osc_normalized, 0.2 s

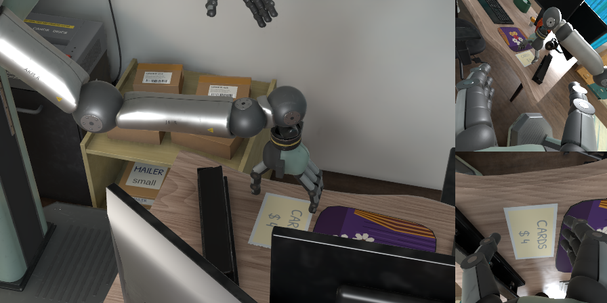R 668 -146 53, 3 1 -100, 100 -7 3, 106, tips 0 -63 145, 23 61 147, 0 61 147, -23 61 147. L 511 151 285, 40 -78 -48, -69 -60 39, 126, tips 0 76 145, 23 -74 147, 0 -74 147, -23 -74 147. Camera 813 -1232 1183, -17 71 -68, 98 22 -2

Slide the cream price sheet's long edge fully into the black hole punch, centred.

[-0.002, -0.001, -0.050, -0.004, 0.016, 0.001, -0.70, 0.000, 0.000, 0.000, 0.000, 0.000, 0.000, 0.000, 0.000, 0.000, 0.000, 0.000, 0.000, -0.003, 0.000, 0.001, 0.000, 0.000, 0.000, -1.00, 0.000, 0.000, 0.000, 0.000, 0.000, 0.000, 0.000, 0.000, 0.000, 0.000, 0.000, 0.000]
